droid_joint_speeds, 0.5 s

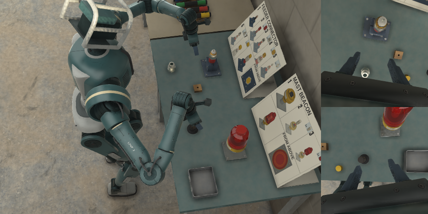R joints 56 62 -38 130 -104 102 43, 409 -256 205, 35 7 -94, 22 -98 1, 67. L joints 71 42 -59 107 -109 102 54, 489 184 173, 22 -4 -98, -4 -100 3, 70. Torso joints 416. Base. Camera 156 -1032 1564, 7 54 -84, 99 -13 -1

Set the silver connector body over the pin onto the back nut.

[0.01, 0.00, 0.00, 0.00, 0.00, 0.00, 0.00, 0.39, -0.08, 0.27, -0.28, 0.53, 0.28, -0.05, 0.88, 0.37, -0.002, 0.000, 0.000, 0.000]
